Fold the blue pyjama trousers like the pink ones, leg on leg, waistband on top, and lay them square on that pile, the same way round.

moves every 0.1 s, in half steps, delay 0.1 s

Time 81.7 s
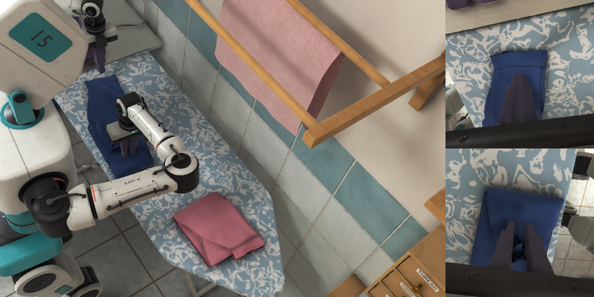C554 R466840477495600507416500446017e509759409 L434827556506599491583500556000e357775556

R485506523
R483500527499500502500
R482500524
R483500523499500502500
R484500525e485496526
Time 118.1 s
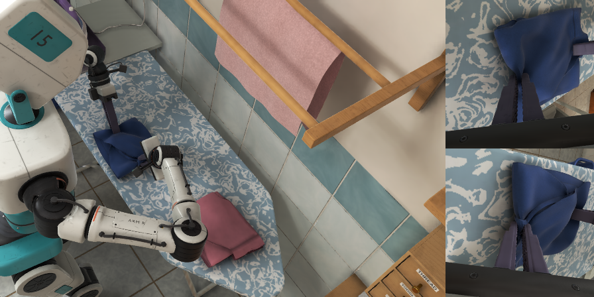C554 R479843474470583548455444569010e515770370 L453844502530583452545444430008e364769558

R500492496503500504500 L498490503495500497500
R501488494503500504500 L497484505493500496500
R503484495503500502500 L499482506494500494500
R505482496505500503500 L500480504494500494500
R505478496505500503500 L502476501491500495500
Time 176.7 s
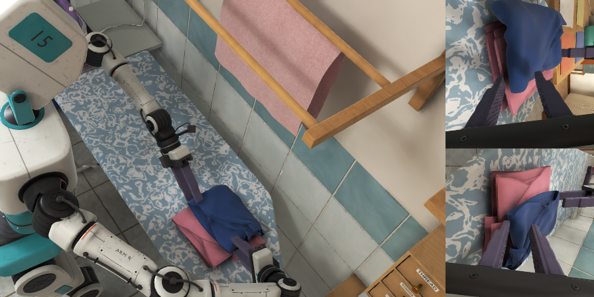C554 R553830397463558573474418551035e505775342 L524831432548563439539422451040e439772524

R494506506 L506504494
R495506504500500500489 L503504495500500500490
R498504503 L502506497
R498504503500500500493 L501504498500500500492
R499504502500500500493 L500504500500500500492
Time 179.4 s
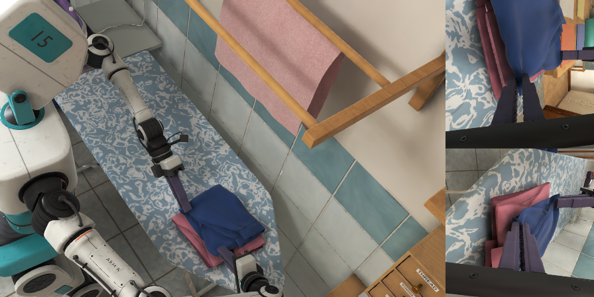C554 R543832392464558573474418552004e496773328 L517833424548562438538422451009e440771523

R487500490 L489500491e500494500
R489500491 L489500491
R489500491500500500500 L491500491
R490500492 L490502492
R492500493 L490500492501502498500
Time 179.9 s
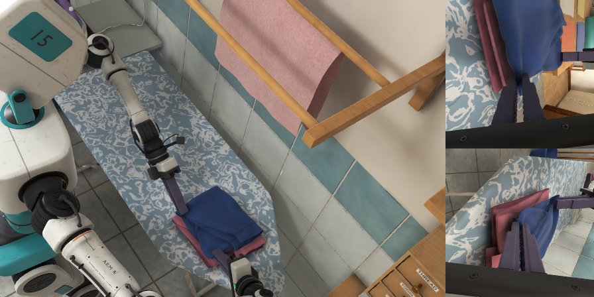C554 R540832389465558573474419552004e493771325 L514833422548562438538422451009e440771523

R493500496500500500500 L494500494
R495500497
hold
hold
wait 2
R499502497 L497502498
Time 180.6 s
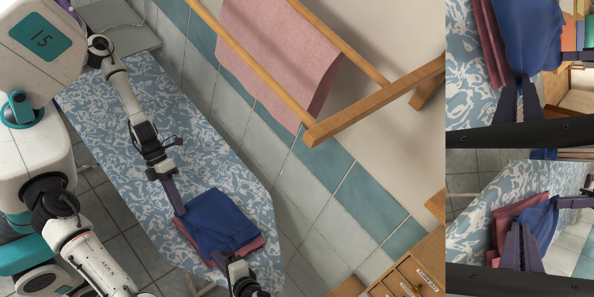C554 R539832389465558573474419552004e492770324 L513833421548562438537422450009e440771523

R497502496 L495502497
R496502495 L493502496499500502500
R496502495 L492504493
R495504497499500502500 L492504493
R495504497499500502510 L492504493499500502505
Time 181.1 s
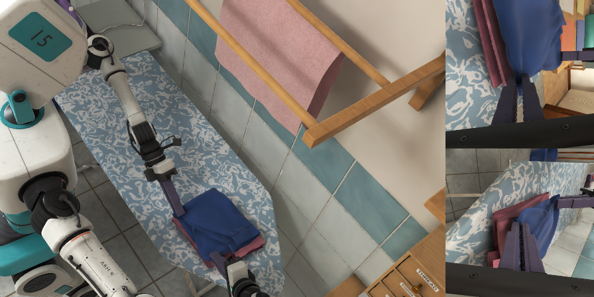C554 R538832388465558573475419552004e492770323 L512833420547562438538422450009e440773523

R498500499500500500506 L499502497
R499496502500500500513 L502498497500500500511
R500496504 L502496497
R500496504500500500520 L500500500500500500507
R500496504 L501496498
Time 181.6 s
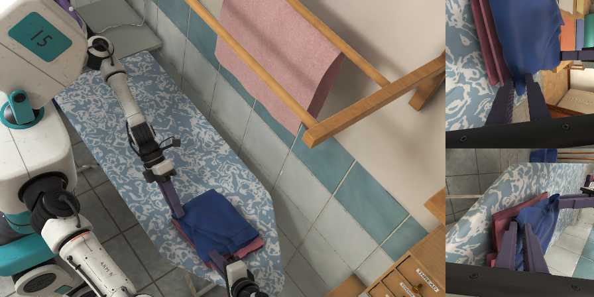C554 R537832388464558573475419553010e492770323 L512833419548562438538422451027e440773522

R499496502500500500522 L501494498499500502508
R500494500 L504492497
R500494500500500500507 L503494499500500500506
R503496499 L501494503
R505498496500500500506 L498494503500500500506
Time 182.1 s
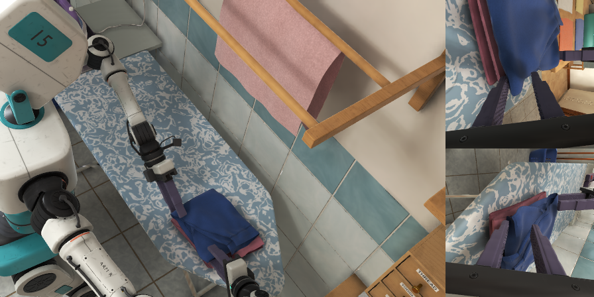C554 R537830388464558573475419553038e491770323 L512831419547562437538422451041e440772522

R505496496 L496494507
R505498491500500500506 L495496509500500500504e494492510
R506496490 L493498512e493490512
R509496489500500500504 L491498516500500500504
R509494489 L490496517
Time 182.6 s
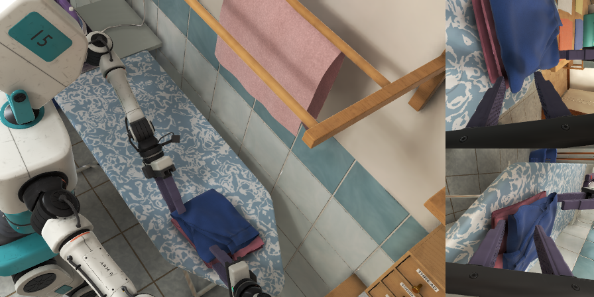C554 R539829386464558573475419553054e492770323 L510830422547562438538422451055e438770525

R510492487 L488494518
R512490486497500498500 L488492521502502501500
R512488486495500497504 L491488525503502502504
R513484489491500495500 L491482529505500503500
R515478490491500495500 L492474535506500506500
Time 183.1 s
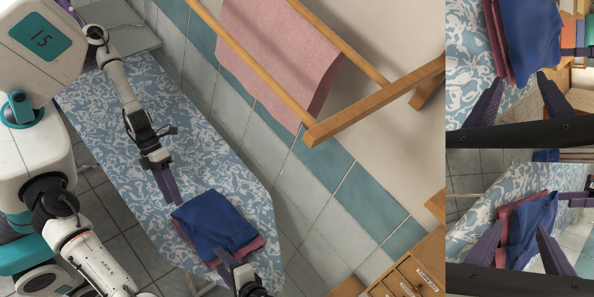C554 R542826383466562571473421556058e493769324 L507827429546564439539423449059e435766530

R516470493490500497500e501496503 L496466539506500506500e486456517
R519466495489500496500e504492505 L500462541507500504500
R521466496490500494500e510484506 L501462544507500504500
R522464498491500495503e510488510 L502462545506500506500
R519466499490500497500 L504466541506500506500
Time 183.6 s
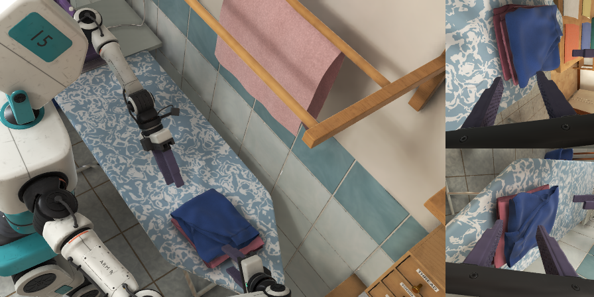C554 R548817381469570565470428563058e495766325 L507817441543570443543428445059e430756535

R516472500490500497500 L506470535506502506500
R513476501491500495500 L504478530506500506500
R512484500490500494500 L503482523507500504500
R506490501490500494500 L504488514507500504500
R503496502491500495500 L503494506506500506500
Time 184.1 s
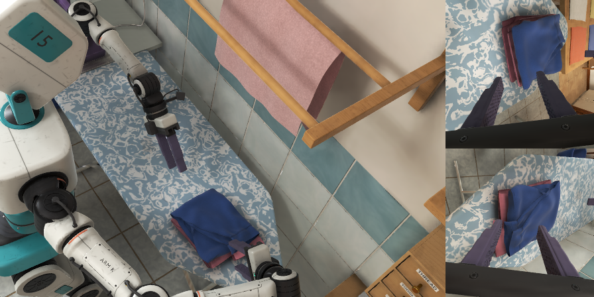C554 R551811381472577557467436569061e496764327 L508811448540575447546434440059e429752536

hold
hold
hold
hold
R500500500
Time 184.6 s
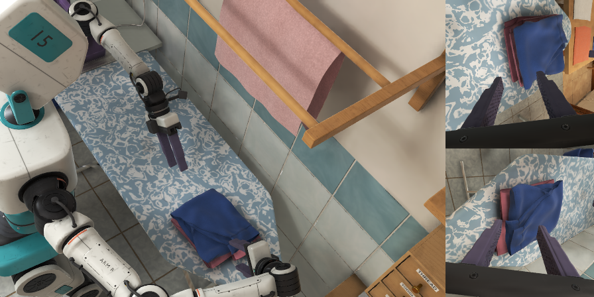C554 R551811381473578556466438571061e496764327 L508811448538576448547436439059e429752536

hold
hold
hold
hold
hold
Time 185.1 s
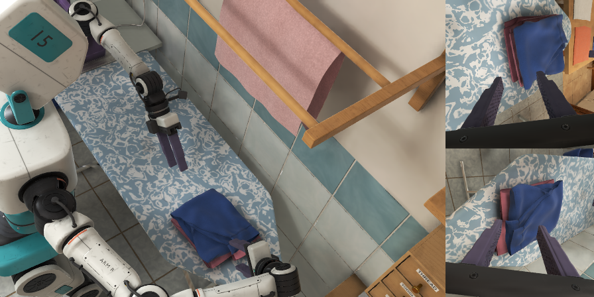C554 R551811381473578556466438571061e496764327 L508811448538576448547435439059e429752536

done
